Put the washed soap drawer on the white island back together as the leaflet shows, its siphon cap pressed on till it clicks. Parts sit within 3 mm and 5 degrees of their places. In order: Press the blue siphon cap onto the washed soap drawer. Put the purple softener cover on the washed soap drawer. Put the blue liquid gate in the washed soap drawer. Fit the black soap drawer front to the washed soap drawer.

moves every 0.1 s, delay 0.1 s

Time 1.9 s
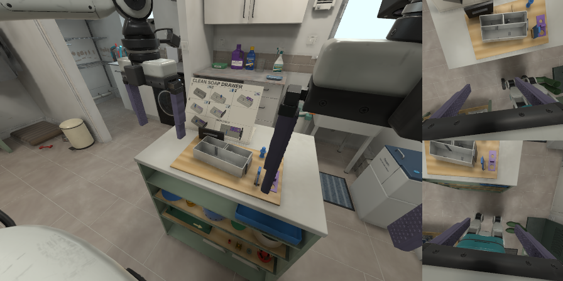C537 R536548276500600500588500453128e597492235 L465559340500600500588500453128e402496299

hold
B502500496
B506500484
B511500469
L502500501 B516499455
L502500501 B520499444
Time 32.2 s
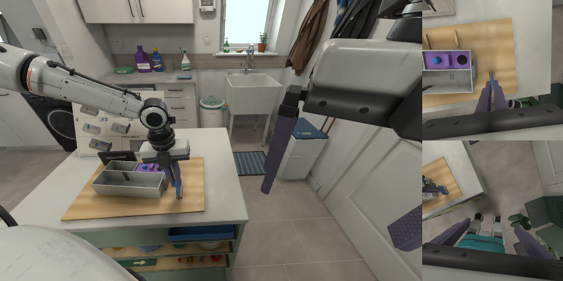C537 R536548276500600500588500453128e597492235 L470610333506600500600494507009e404507309

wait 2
L500495500
L500488500
L499477500
L495469500500500501500
L484464502500501501500
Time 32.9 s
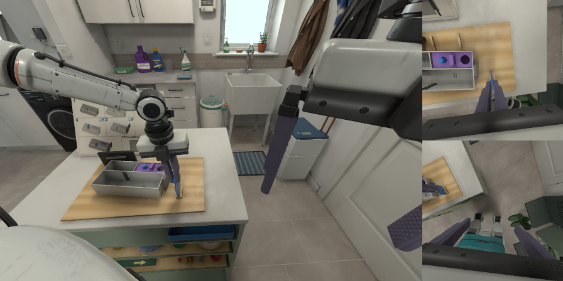C537 R536548276500600500588500453128e597492235 L470603333506600500600494507009e402506307

L470463504500502501500
L458472506500503502500e463524477
L452483506500504503500
L460493505
L472499504500502503500
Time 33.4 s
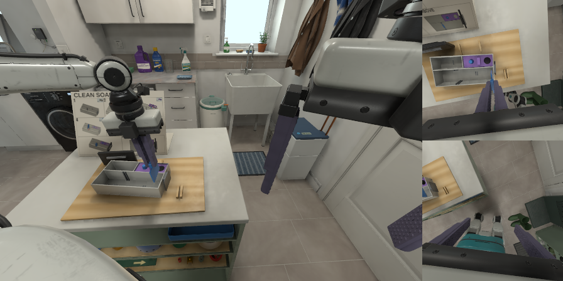C537 R536548276500600500588500453128e597492235 L451588335505600501600495502009e386515295

L477501503500502503500
L477500502e490543499
L478500503500502501500e494573506
L476502504500502502500e502574507
L471504503499502502500e502547497
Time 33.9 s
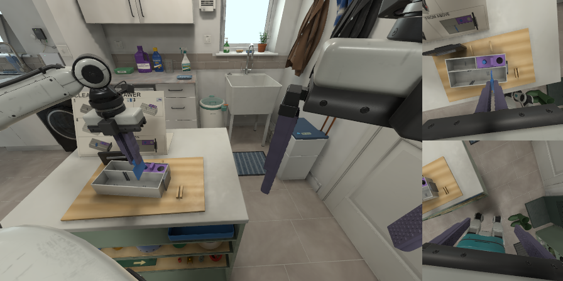C537 R536548276500600500588500453128e597492235 L439587337504600501600496499009e379541294

L467503502499502503500e495518488
L465504503500502503500e491505483
L465507504500502502500e489502480
L469509505500502502500e491501483
L480512503e495502489
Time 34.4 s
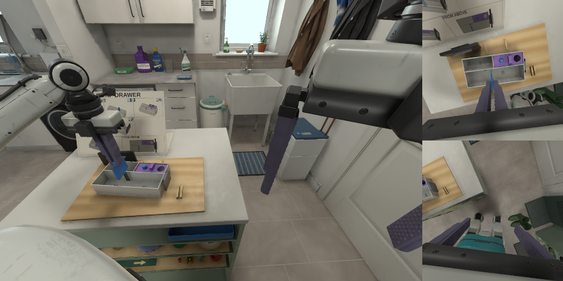C537 R536548276500600500588500453128e597492235 L422590338501600500600499495009e377555288

L491512502e497501493
L497508500e498501495
hold
L500501500
hold
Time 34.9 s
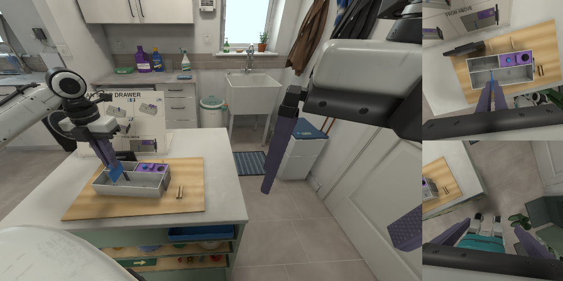C537 R536548276500600500588500453128e597492235 L418594339500600500600500494009e375556284

hold
hold
L499503499
L498505499
L499507499
L500508499
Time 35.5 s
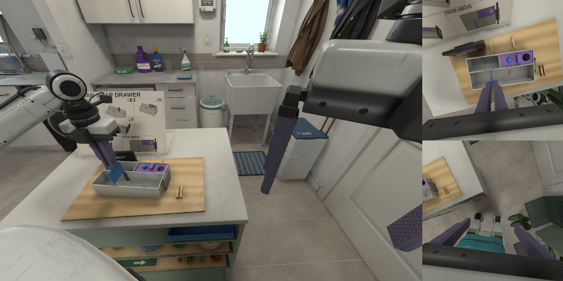C537 R536548276500600500588500453128e597492235 L417596339500600500600500494009e375557283

L500509500
L500510500
L500513500
L500516500
L500516501
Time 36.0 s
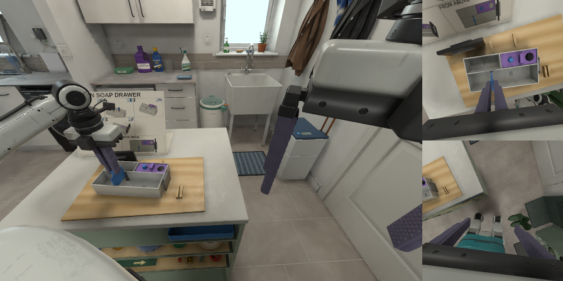C537 R536548276500600500588500453128e597492235 L417602338500600500600500494009e375559282

L500515500
L500513500
L500509500
L500506500
L500504500
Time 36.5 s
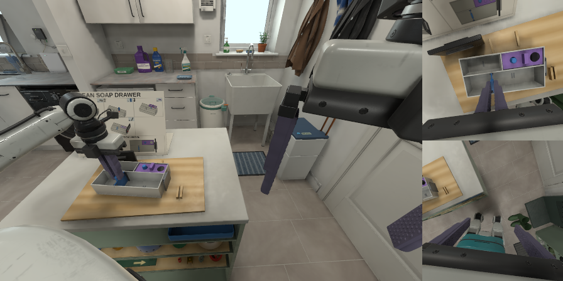C537 R536548276500600500588500453128e597492235 L417609339500600500600500494009e375561280

L500503500
hold
hold
L500502500500500500517
L500501500
hold
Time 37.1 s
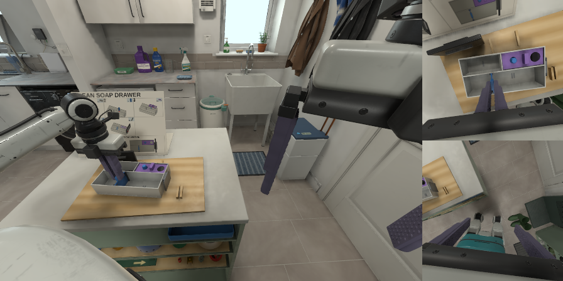C537 R536548276500600500588500453128e597492235 L417609339500600500600500494009e375561280

hold
hold
hold
hold
hold
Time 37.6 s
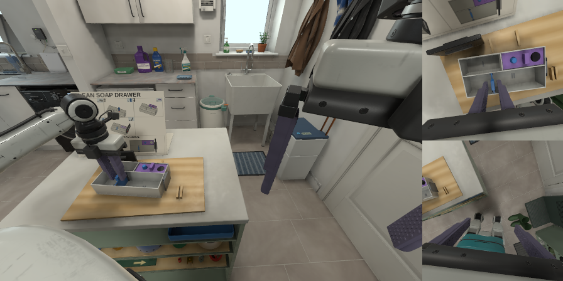C537 R536548276500600500588500453128e597492235 L417609338500600500600500494026e375561280

L500494500
L499488500
L499479502500502500500
L498472504500506500500
L493471512500515500500
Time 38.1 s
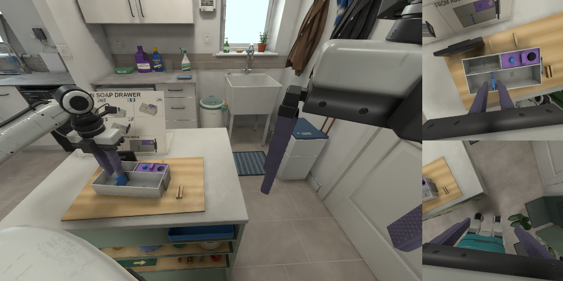C537 R536548276500600500588500453128e597492235 L417603339500600500600500491026e375560281

L489476519500524500504
L486484523500529500500
L485491524500531500500
L485496524501532501500
L485498525501532501500
